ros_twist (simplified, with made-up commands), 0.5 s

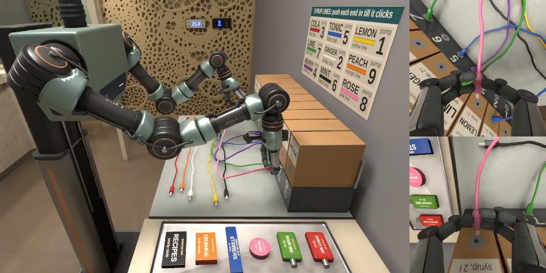R 631 -134 137, 7 0 -100, -5 100 0, 8, tips 0 -14 130, 12 11 131, -12 11 131. L 570 282 181, 41 -9 -91, -65 67 -36, 8, tips 0 14 130, 12 -11 131, -12 -11 131. Base. Camera 457 -757 592, -4 88 -47, 100 3 -3

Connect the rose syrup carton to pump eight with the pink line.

right_twist: {linear: {x: 0.017, y: -0.003, z: -0.003}, angular: {x: 0.00, y: 0.05, z: -0.03}}
right_gripper: {position: 0.000}
right_thumb: {thumb_x: 0.000, thumb_y: 0.000, thumb_z: 0.000}
right_index: {index_x: 0.000, index_y: 0.000, index_z: 0.000}
right_middle: {middle_x: 0.000, middle_y: 0.000, middle_z: 0.000}
left_twist: {linear: {x: 0.000, y: 0.000, z: 0.000}, angular: {x: 0.00, y: 0.00, z: 0.00}}
left_gripper: {position: 0.000}
left_thumb: {thumb_x: 0.000, thumb_y: 0.000, thumb_z: 0.000}
left_index: {index_x: 0.000, index_y: 0.000, index_z: 0.000}
left_middle: {middle_x: 0.000, middle_y: 0.000, middle_z: 0.000}
cmd_vel: {linear: {x: 0.000, y: 0.000}, angular: {z: 0.000}}
